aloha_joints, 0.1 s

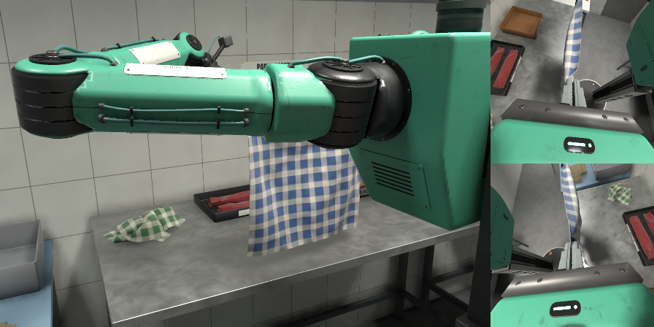R joints 93 73 -79 133 126 -57 -30, 401 -161 422, 1 76 -65, 100 -6 -6, 2. L joints 104 74 -93 125 137 -62 -50, 426 193 422, -9 -76 -64, -100 8 4, 2. Torso joints 779. Base. Camera -421 677 567, 85 -46 -27, -48 -87 -3
[1.816, 1.285, -1.618, 2.177, 2.397, -1.082, -0.867, 0.02, 1.631, 1.283, -1.376, 2.328, 2.205, -0.987, -0.519, 0.02, 0.779, 0.000, 0.000, 0.000]

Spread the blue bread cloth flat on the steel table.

[1.798, 1.326, -1.620, 2.220, 2.433, -1.126, -0.815, 0.04, 1.605, 1.311, -1.375, 2.375, 2.260, -0.991, -0.475, 0.04, 0.779, 0.000, 0.000, 0.000]
